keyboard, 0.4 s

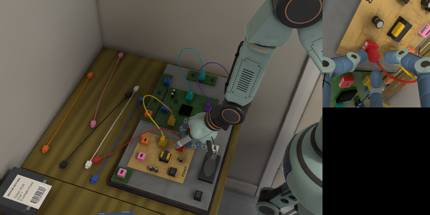R 75 1005 717, -50 85 17, -82 -52 23, 26, tips 0 -22 147, 18 10 146, -18 10 146. Base. Camera 1907, 0 76 65, 100 0 0

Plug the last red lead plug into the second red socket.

> r2 z5 middle 1 0 0
